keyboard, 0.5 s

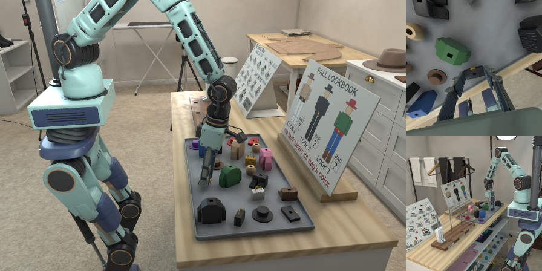R 2 541 804, -16 99 4, -26 0 -97, 52. Base. Camera 586, -1 45 89, 100 2 0

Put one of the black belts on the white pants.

> d2 r63 w62 q17 x8
